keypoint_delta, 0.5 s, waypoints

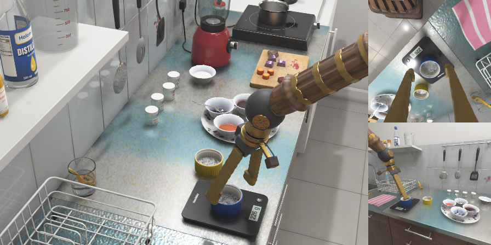R 151 988 1096, -16 96 22, -81 0 -58, 112. Camera 1951, 1 58 82, 100 -2 0

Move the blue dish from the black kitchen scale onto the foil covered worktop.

R490555512500500500500500499
